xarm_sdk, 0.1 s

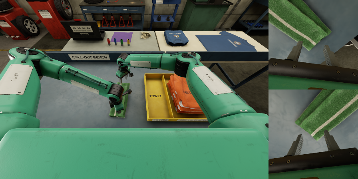R 623 94 904, 0 10 -99, -77 63 6, 56. L 369 118 902, 0 11 -99, -90 -44 -5, 56. Base. Head 0 56. Camera 128 1 1497, 56 0 -83, 0 -100 0
right.set_servo_cartesian([623.3, 94.2, 903.5, 176.5, 4.6, -129.8])
right.set_gripper_position(430)
left.set_servo_cartesian([369.0, 117.7, 902.1, -177.1, 5.3, -63.5])
left.set_gripper_position(435)
base.move(0.0, 0.0, 0.0)
head.move(0.0, 55.9)

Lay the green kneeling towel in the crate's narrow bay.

right.set_servo_cartesian([626.2, 97.8, 896.4, 176.4, 2.7, -138.8])
left.set_servo_cartesian([367.2, 122.0, 895.8, -177.0, 3.8, -54.4])
base.move(0.0, -0.2, 0.0)
